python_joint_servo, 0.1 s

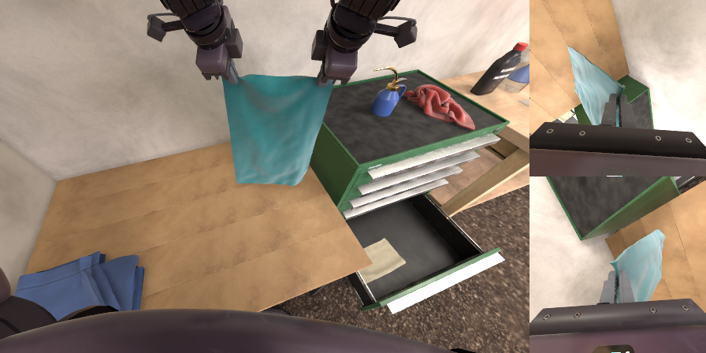R joints 137 24 -112 92 -69 15 68, 594 -76 1228, 52 8 -85, -85 -1 -53, 4. L joints 135 34 -109 96 -72 12 62, 591 127 1226, 52 -10 -85, 85 0 53, 4. Torso joints 747. Base. Head 6 52. Camera 132 8 1452, 61 6 -79, 10 -100 0
right.servo_j([2.389, 0.417, -1.955, 1.609, -1.212, 0.257, 1.192])
right.gripper.move(0.004)
left.servo_j([2.352, 0.594, -1.903, 1.676, -1.258, 0.210, 1.085])
left.gripper.move(0.004)
torso.move(0.747)
base.move(0.000, 0.000, 0.000)
head.move(0.098, 0.900)

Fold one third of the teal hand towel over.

right.servo_j([2.390, 0.417, -1.955, 1.611, -1.211, 0.255, 1.192])
right.gripper.move(0.002)
left.servo_j([2.353, 0.595, -1.902, 1.678, -1.257, 0.208, 1.087])
left.gripper.move(0.000)
head.move(0.100, 0.900)
